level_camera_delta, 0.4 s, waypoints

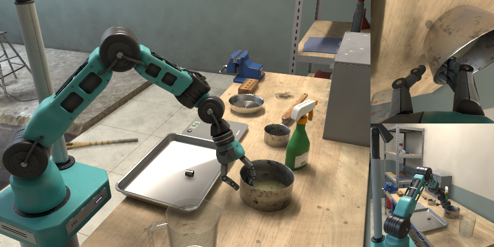R 137 646 849, 36 87 -35, 93 -29 22, 24, tips 0 -20 122, 19 19 123, 0 19 123, -19 19 123. Camera 704, -2 47 88, 100 4 0

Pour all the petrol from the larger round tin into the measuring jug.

R500523500500500500491t500503500i500497500m500496500r500497500
